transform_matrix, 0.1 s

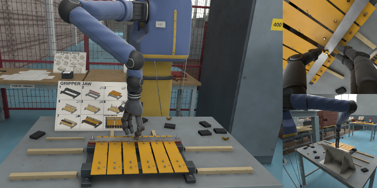R 734 -306 102, 1 0 -100, -90 -44 -1, 43, tips 0 -36 178, 15 29 178, -15 29 178. Base. Camera 1698 -451 607, -94 17 -30, 17 98 5
matrix: 0.437 -0.899 0.005 0.734 -0.899 -0.437 0.001 -0.306 0.001 -0.005 -1.000 0.102; gripper: 0.043; thumb: 0.000 -0.036 0.178; index: 0.015 0.029 0.178; middle: -0.015 0.029 0.178
base: 0.000 0.000 0.000

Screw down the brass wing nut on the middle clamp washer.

matrix: 0.425 -0.905 0.005 0.727 -0.905 -0.425 0.001 -0.303 0.001 -0.005 -1.000 0.124; gripper: 0.032; thumb: 0.000 -0.031 0.176; index: 0.015 0.025 0.178; middle: -0.015 0.025 0.178
